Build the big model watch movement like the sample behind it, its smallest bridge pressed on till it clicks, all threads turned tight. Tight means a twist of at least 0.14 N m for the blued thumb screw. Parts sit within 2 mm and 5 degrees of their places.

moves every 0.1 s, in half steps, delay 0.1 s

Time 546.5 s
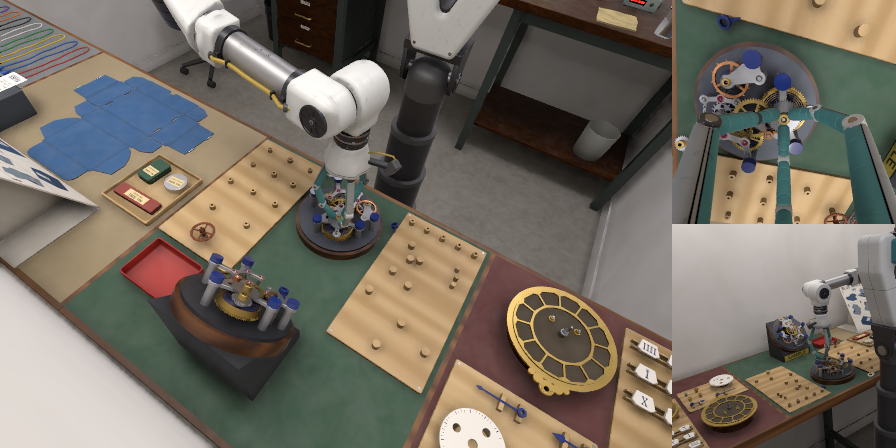C552 R514651373500600498425499434013t500487699i511506699m488506699e441567423

Rt500497500i502501500m498501500
hold
Rm498501500
hold
R504492505501500502500
R504476512502500503500
R502462529504498505500t500498500i502501500
R500456556506498508500m499501500
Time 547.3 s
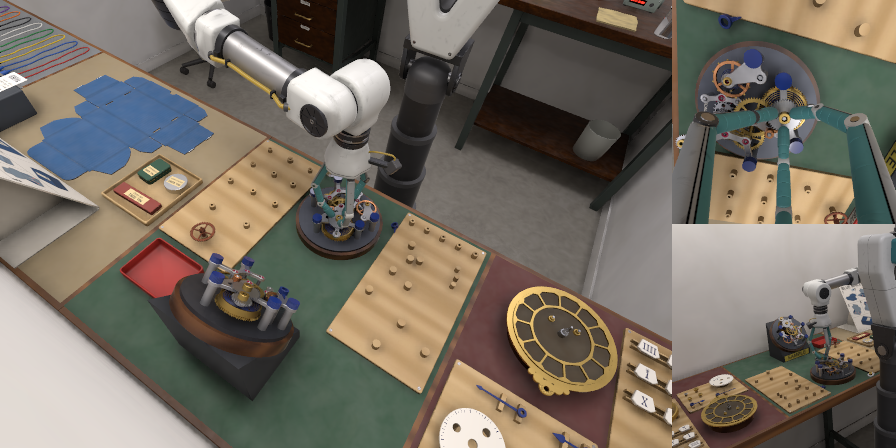C552 R514650373499600499425499434018t500485699i513508699m486508699e441566423

R497462585508498514500t500498500i502501500
R497474611511498517500
R496484629512496519500
R495494638513496517500i501500500
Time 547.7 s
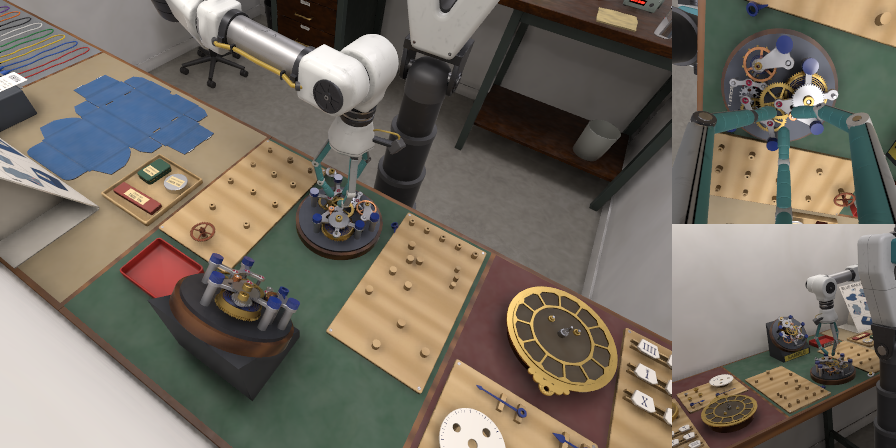C552 R513644384493600502426497433022t500483699i515509699m485508699e440564424

R496502639513496517500
R495514638515496519500
R496530626515498519500
R498554602513498517500
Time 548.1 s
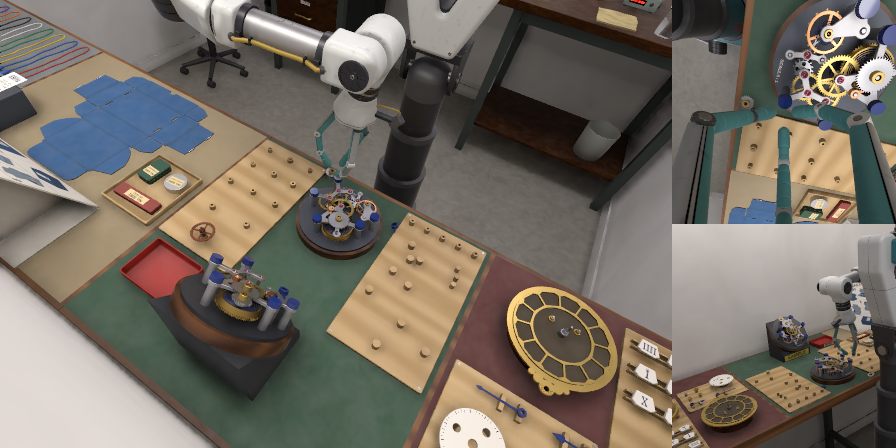C552 R511644406484598508428494431022t500483699i515509699m485508699e439565426

R500568576512498516500
R502570549510498513500
R503556530507498510500
R502534516
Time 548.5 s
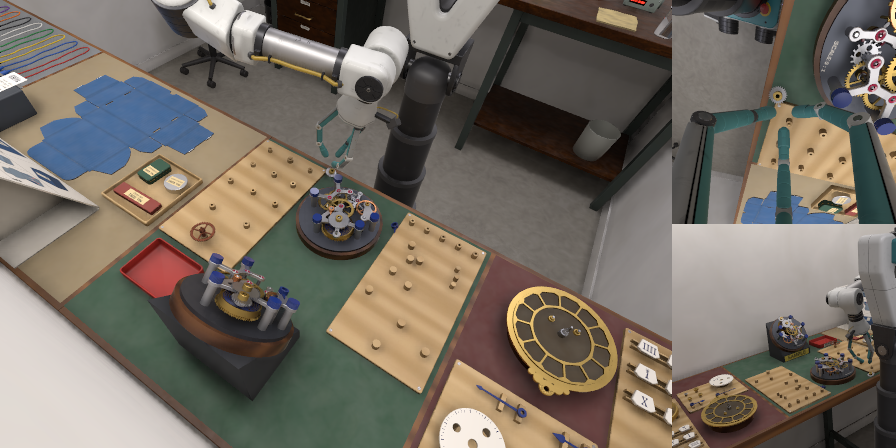C552 R510653420475596515429492430022t500482699i516509699m485508699e442572426

R503516508
hold
hold
hold
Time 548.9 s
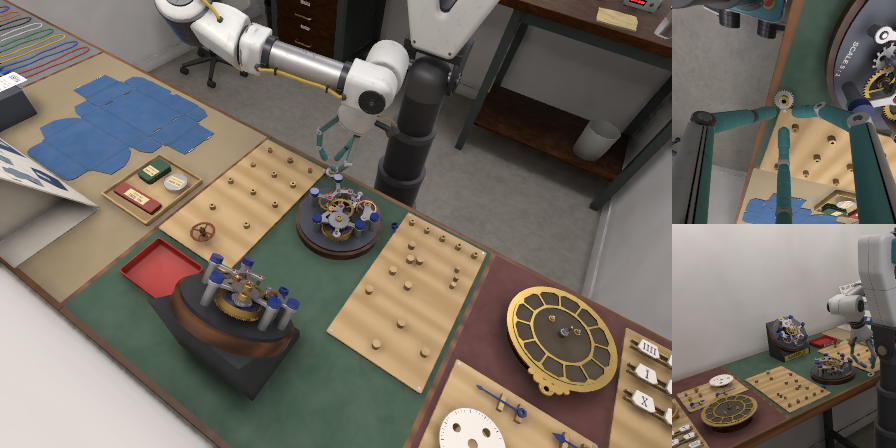C552 R510658423473595516430492429022t500482699i516509699m485508699e443575426

R507508500
R510516500
R513524500
R516526501
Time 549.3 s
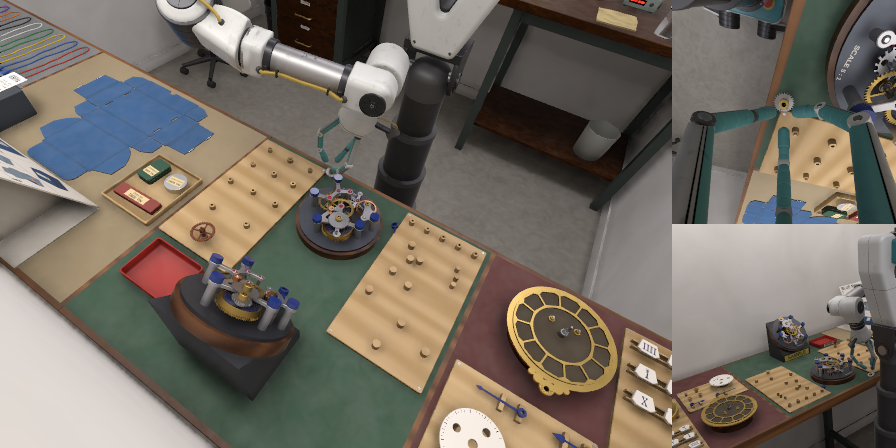C552 R511659422473595516430492429022t500482699i516509699m485508699e444576425

R510528503
R502528503
R498524504
R496520505
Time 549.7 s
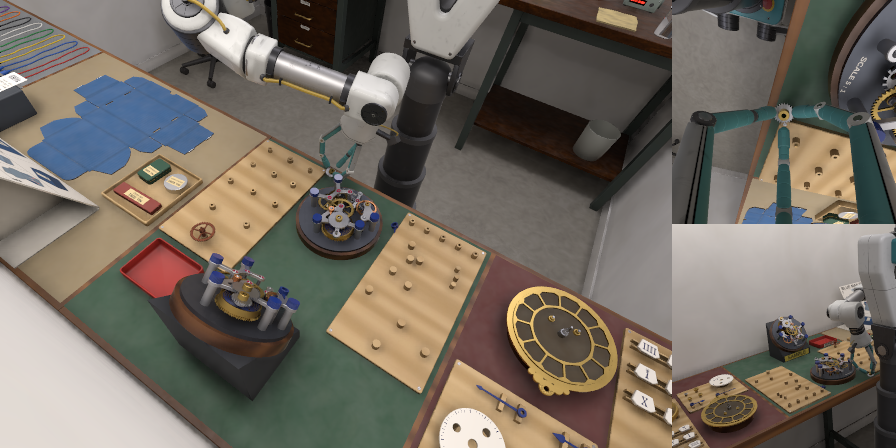C552 R511664422473595516430492429022t500482699i516509699m485508699e445578425

R498516504
R500512503
hold
hold
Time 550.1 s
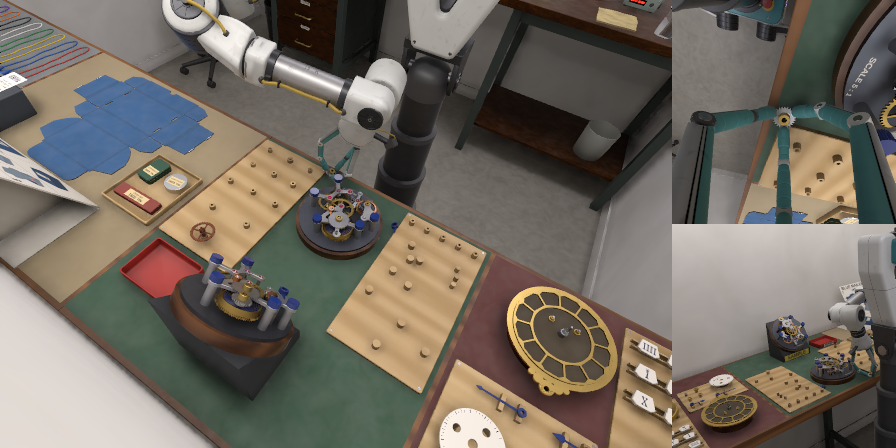C552 R511667423473595516430492429022t500482699i515509699m485508699e445579426

hold
Rt500504500i496498500m504498500
hold
Rt500504500m499501500
Rt500503499i496498499m505497499
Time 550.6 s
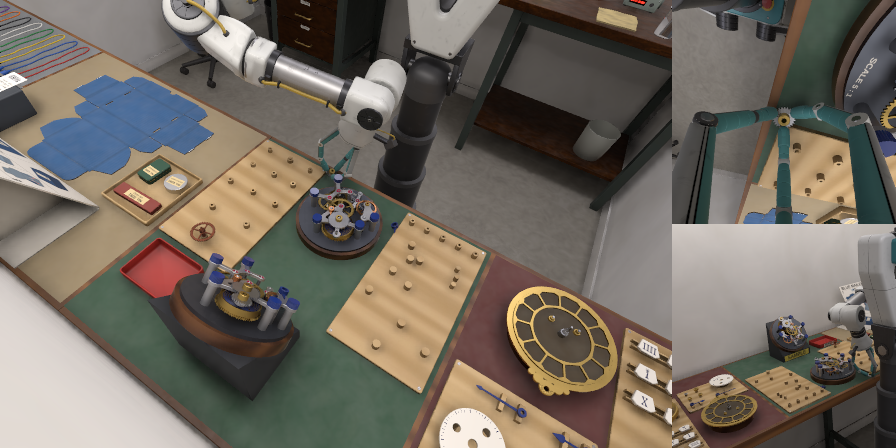C552 R511667423473595516430492429019t500485699i514508699m486508700e445579427

Rt500507498i491495497m510494497
Rt500508497i489493496m513493496
hold
hold
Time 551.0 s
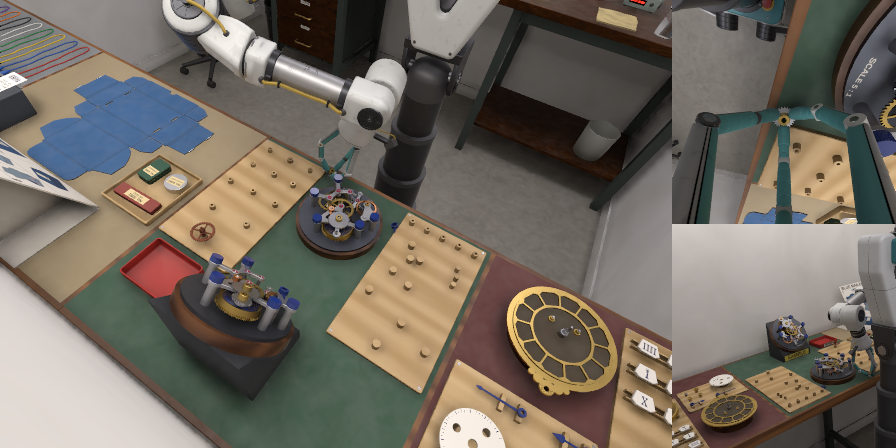C552 R511667423473595516430492429014t500488699i512507699m488507699e445579427

R503486500
R506470498
R510446493
R512426486497500500500e494454472
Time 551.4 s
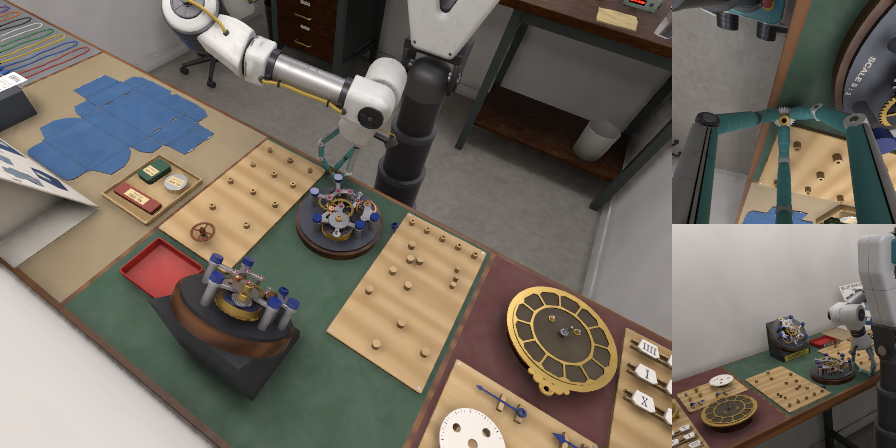C552 R511665423473595516430492429014t500488698i512507699m488507699e445579426

R511410469495506496500e487430467
R509402446490512493500e479420476
R506406420489518489500e474422489
R503416402487520487500e473432501
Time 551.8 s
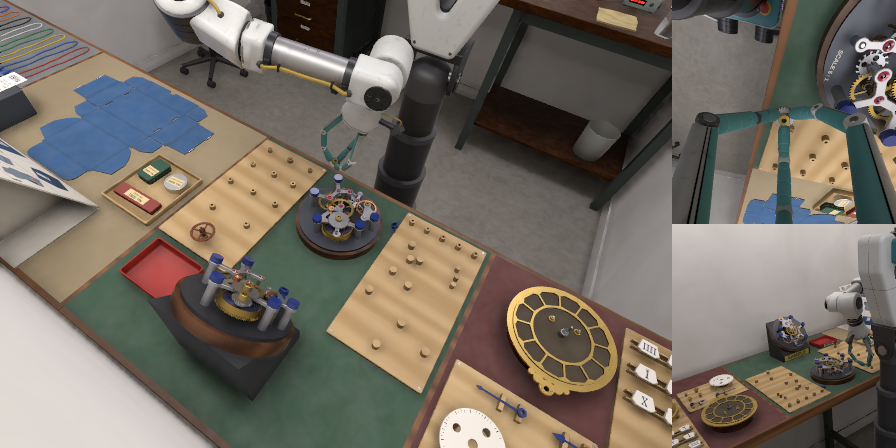C552 R512653419475596514428491431014t500488698i512507699m488507699e444570421

R501434386486522485500e479448506
R499452374486522485500
R499472367486524485500
R498490366486522485500
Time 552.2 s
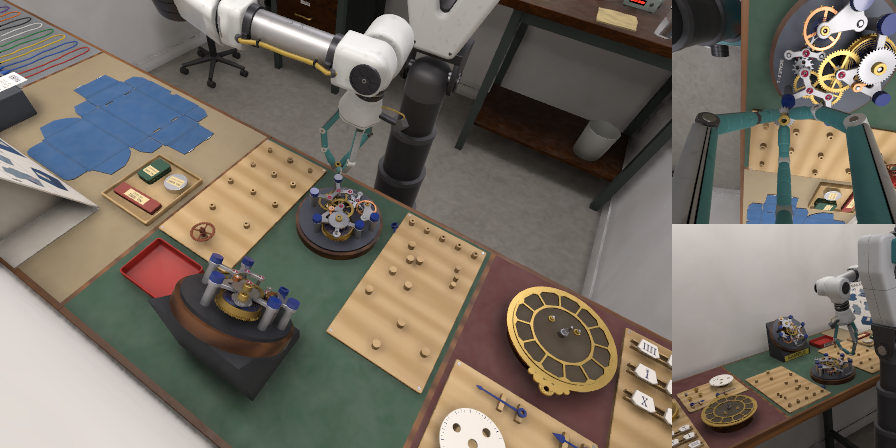C552 R513642402484598510420493440014t500488698i512507699m488507699e441561421

R499506367486522485500
R500520372486522485500
R499528387487520487500
R499532403489518489500
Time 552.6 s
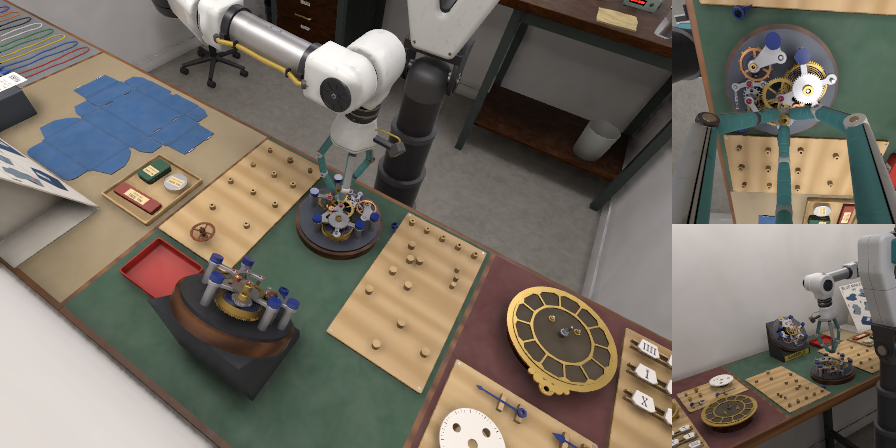C552 R513642380493600505413496451014t500488698i512507699m488507699e441561420

R500530424491514492500
R501524442492510493500
R502514463
hold
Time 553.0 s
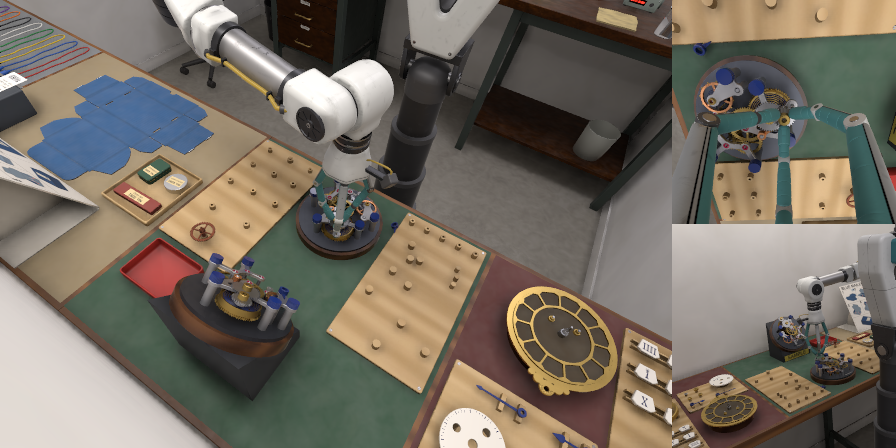C552 R512647366498600501409499459014t500488698i512507699m488507699e443564418

hold
hold
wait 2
R504500502500500503500
R506502501499500506500
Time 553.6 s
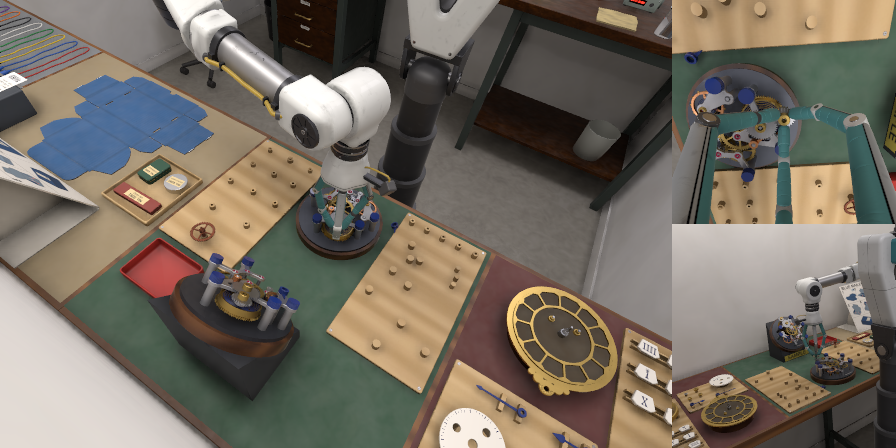C552 R512648364499600499408499460014t500488698i512507699m488507699e444564418

R506504501
R504506499499500506500
R503506500
R503508500
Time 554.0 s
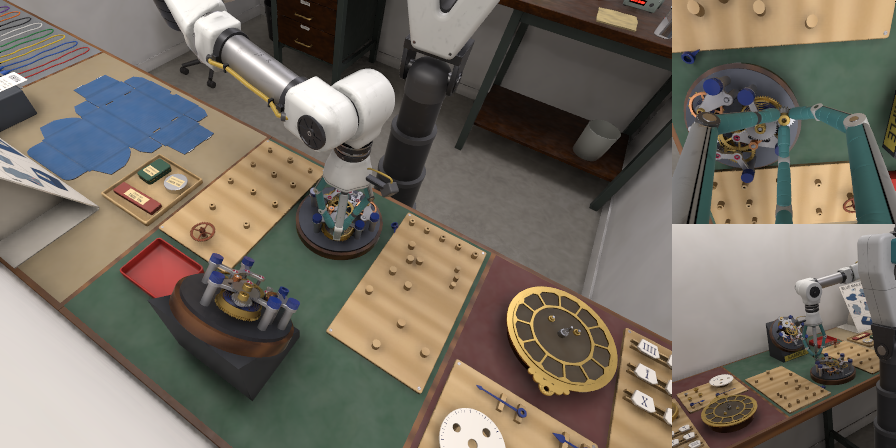C552 R513649364497600499408497460014t500488698i512507699m488507699e445564417

R503508500
R503508500
R503506500
R503506500
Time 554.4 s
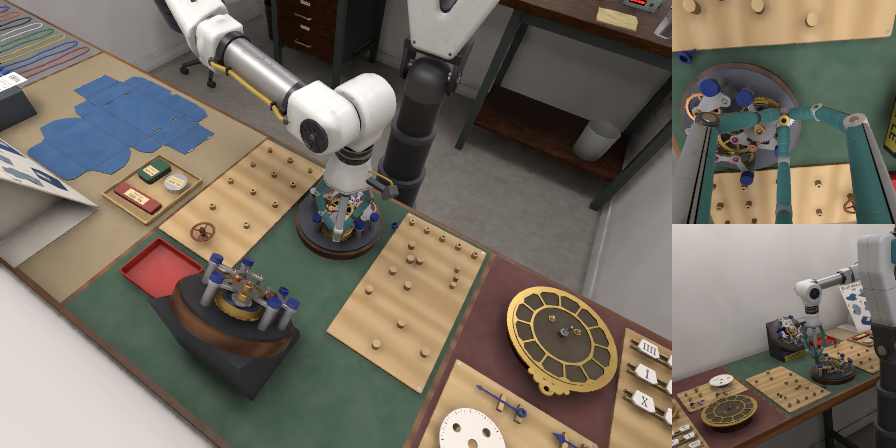C552 R513650364496600499408496460014t500488698i512506699m488507699e445565417

R503504500
hold
R503498500
hold
hold
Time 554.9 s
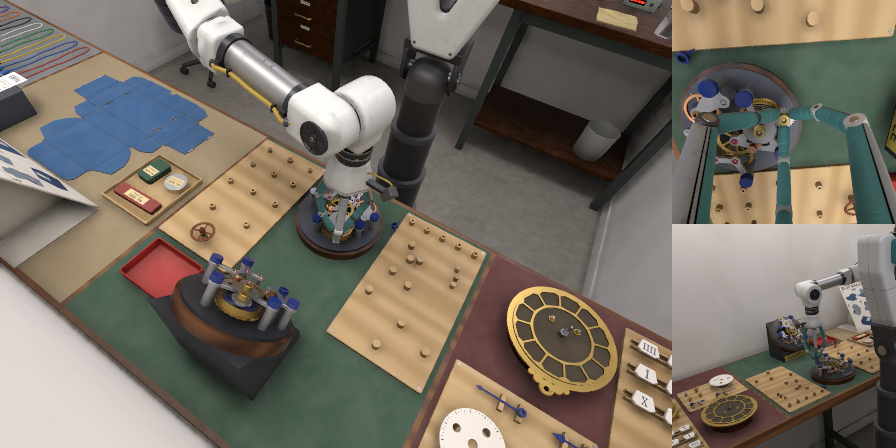C552 R513651364496600499408496460014t500488698i512507699m488507699e445565417

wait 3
Rm511494496
Rt500505499i492496497m509495497
Rt500500499i497499499m503498499
Rt500496501i502501500m499501500
Rt500495501i503502500m498502500
Rt500495502i504502501m497502501
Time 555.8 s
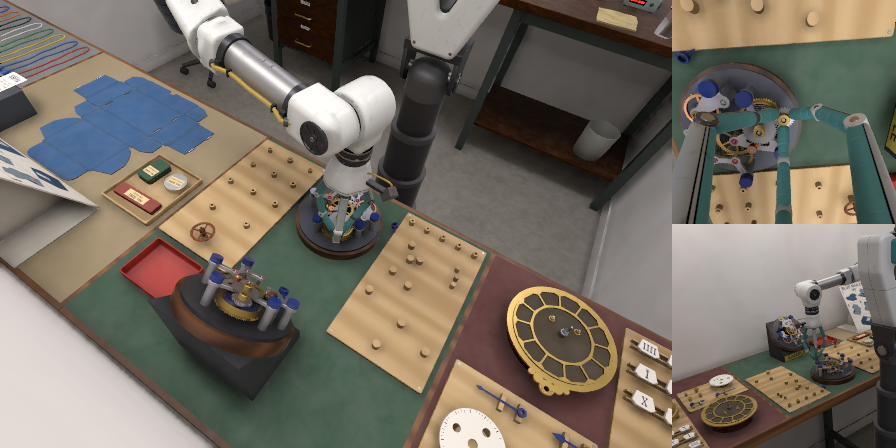C552 R513651364496600499408496460016t500486699i512507699m487507699e445565417

R504498502i502501500m498501500
R512488506500504500500t500499500
R524476512500512500500t500503500i498499500m502499500
R548464524499526498500t500506499i496498500m504498500
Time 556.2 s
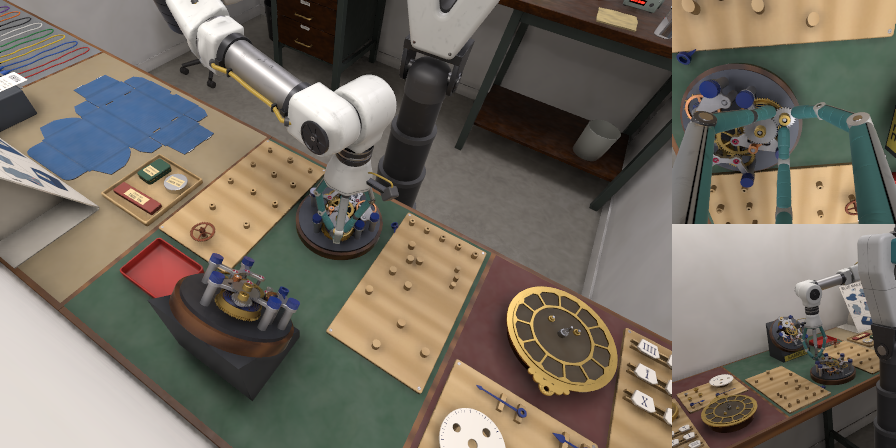C552 R513651364496600499408496461022t500482700i515508699m485508699e445565417

R572462538499540498500
R597466551500554497500t500506500i496498500m504497500
R613474559500562497500i496498500m504498500
R621490563499568496500t500504500i496498500m504498500
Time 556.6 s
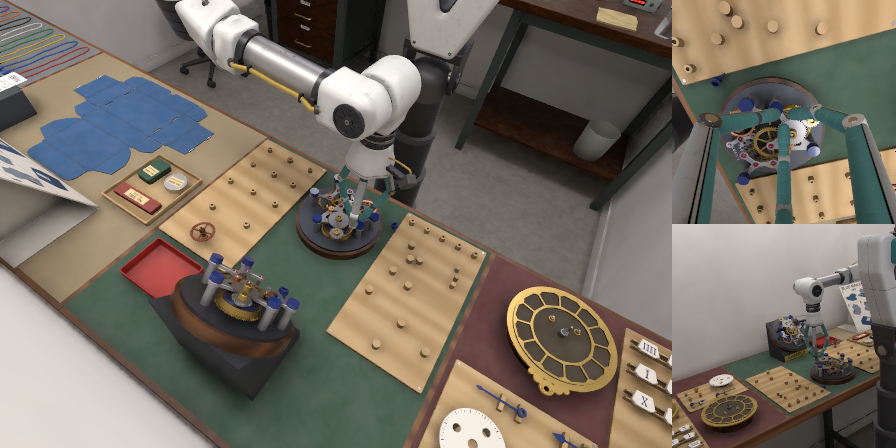C552 R524645370497600499402497481010t500489699i510506699m490506699e448566414

R623508565499570496500t500505500i496498500m504498500
R607534557500568497500t500505500i496498500m504498500
R584560544500562497500t500505500i496498500m504497500
R556570530500552497500i496497500m504497500
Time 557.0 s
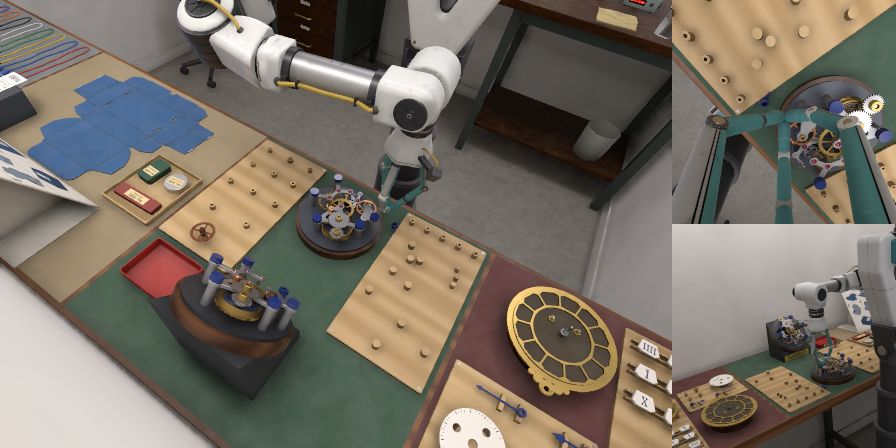C552 R542647379499600500402499518000t500494700i506504700m494504700e458574408

R536566520500542497500t500505498i496497498m505497498
R520546513499528498500t500507498i494496497m507496497
R512526506i494496497
Rt500506498
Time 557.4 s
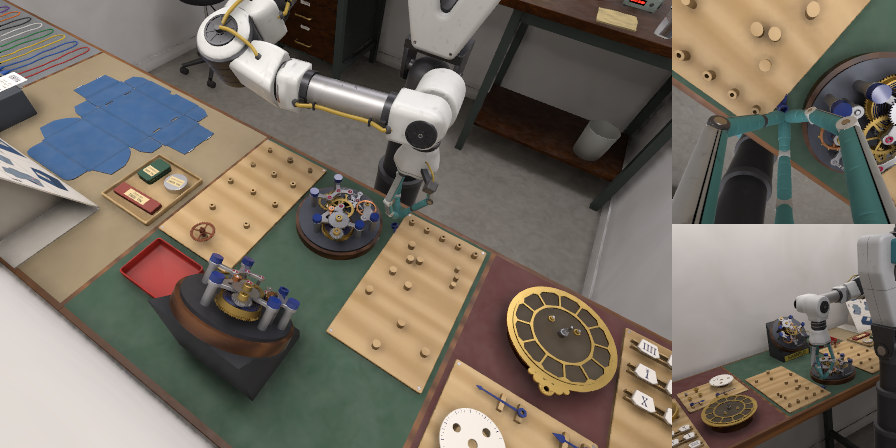C552 R548657382500600500408500539000t500496700i505504700m495504700e463583409

hold
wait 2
R501500502
R501504502
R501510502
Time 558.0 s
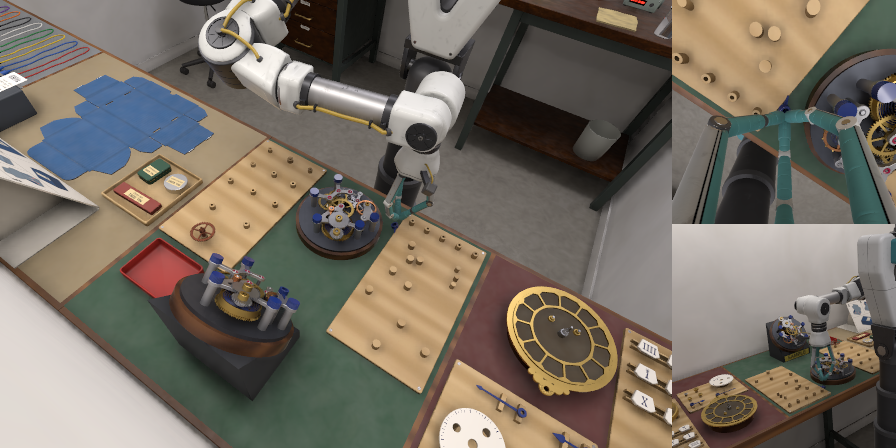C552 R548658382500600500408500540000t500496700i505504700m495504700e464584409

R503512500
R503514500
R503514500
R502514503t500505498
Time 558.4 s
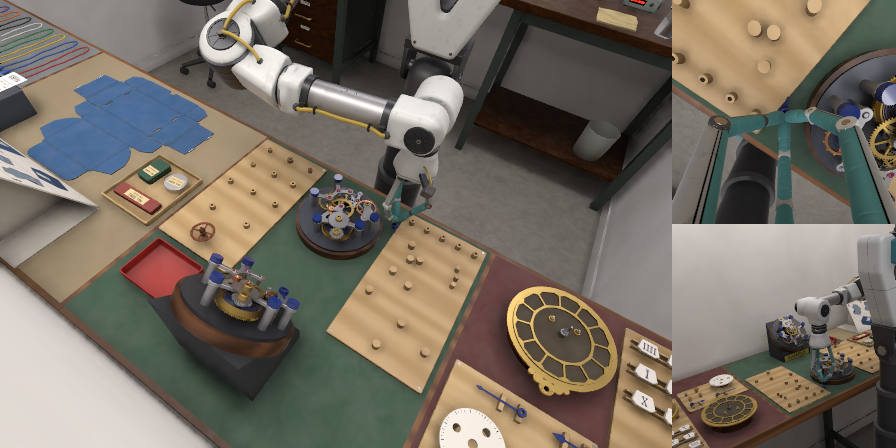C552 R548660382500600500408500540000t500496700i505504700m495504700e464585410

R502514503m506496497
R501516502i494496498
R503514500
R503512500
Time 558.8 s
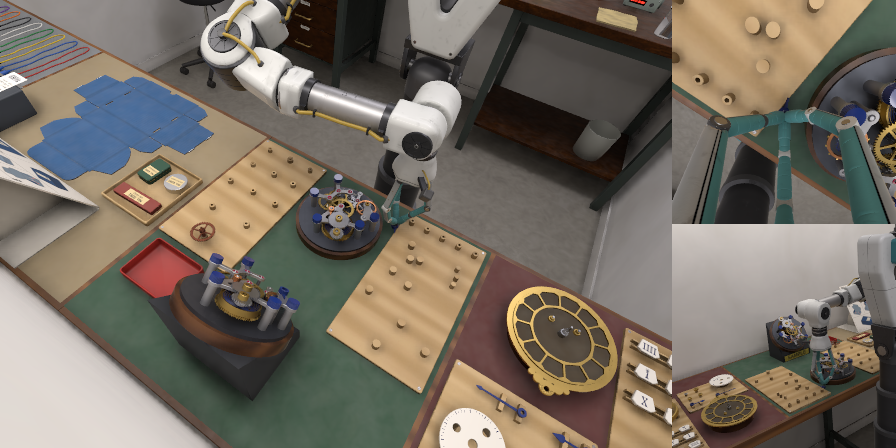C552 R548663382500600500408500540000t500496700i505504700m495504700e464586410

R503508500
R503506500
R503506500
Rm506497498
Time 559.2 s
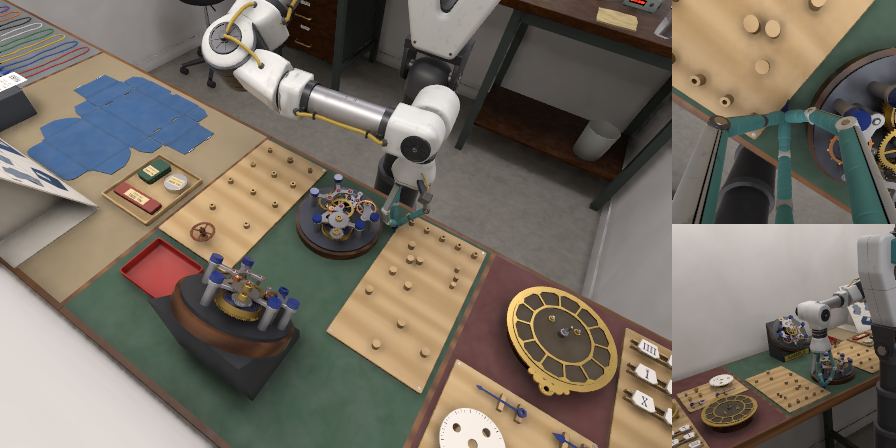C552 R548664382500600500408500540000t500496700i505504700m495504700e464587411

R503504500
R503498500t500507497i490494496m510494496
Rt500509496i488493494m512493494
hold
Ri489493495
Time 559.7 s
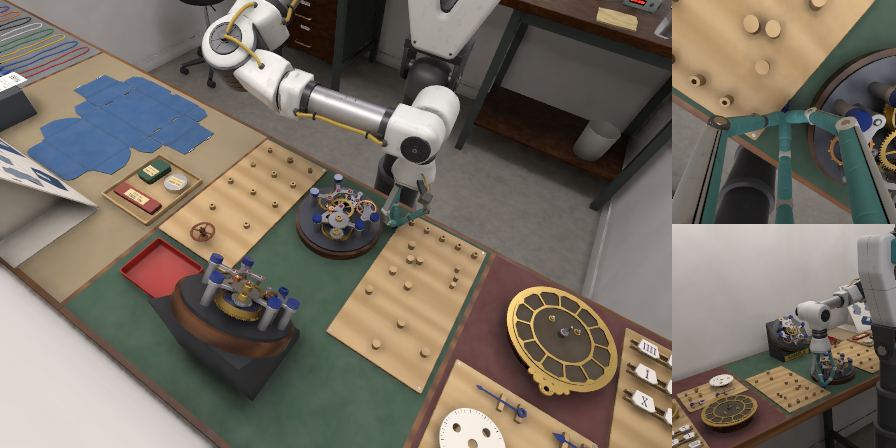C552 R548664382500600500408500540000t500496699i505504699m496504700e464587411

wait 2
R501498502t500503499i496497498m505497498
R500500503
R498502504m505498498
R499502506i495497498
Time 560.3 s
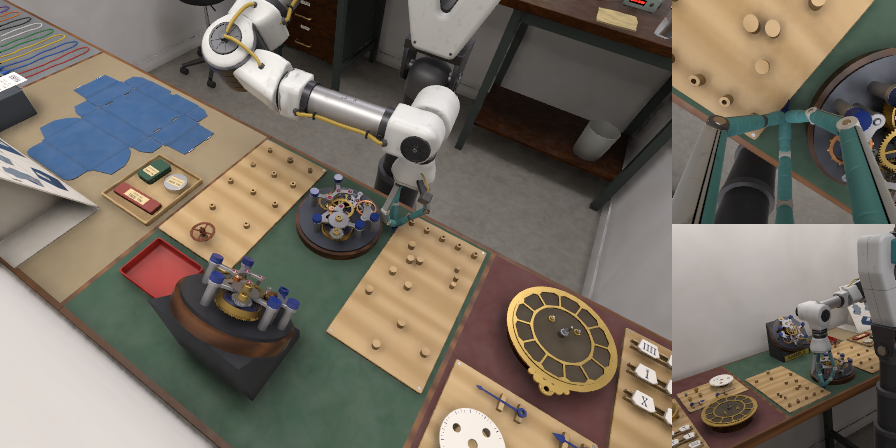C552 R548664382500600500408500540000t500496699i505504699m495504699e464587411

R499502506
R499502506m505497498
R499502506
R499502506
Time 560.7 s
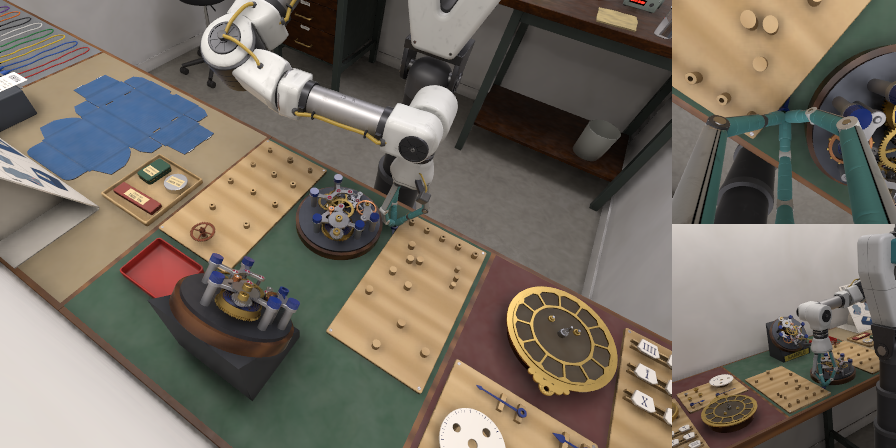C552 R547665383500600500408500540000t500496699i505504699m495504700e463587411

R499502506
R501502504
R501504504500498500500
R501504504500494500500
